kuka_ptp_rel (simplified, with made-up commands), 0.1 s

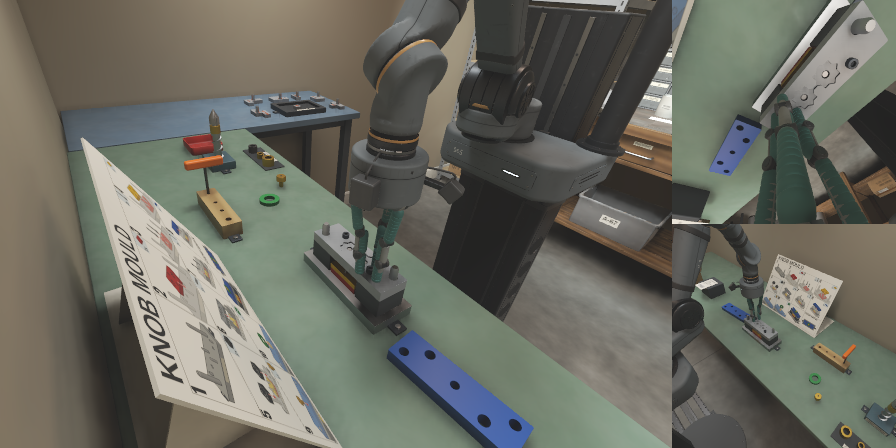R joints -18 7 27 120 -10 39 11, 518 110 907, -1 -1 -100, -16 -99 1, 20. Torso joints 761. Base. Camera 833 408 1266, -52 -66 -55, -81 58 7

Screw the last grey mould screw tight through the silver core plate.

PTP_REL {A1 1.72, A2 -2.50, A3 -0.06, A4 0.09, A5 0.16, A6 0.01, A7 -10.83}
